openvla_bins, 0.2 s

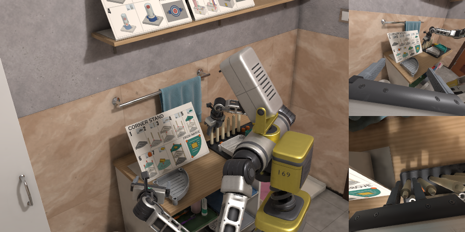R 206 91 2097, -15 72 68, 77 -34 54, 28. L -82 250 1407, 7 -24 97, 99 15 -3, 110. Base. Camera 1171, -6 -88 -47

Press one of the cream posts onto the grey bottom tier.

128 128 128 128 127 127 66 128 128 128 128 128 128 255 128 128 128
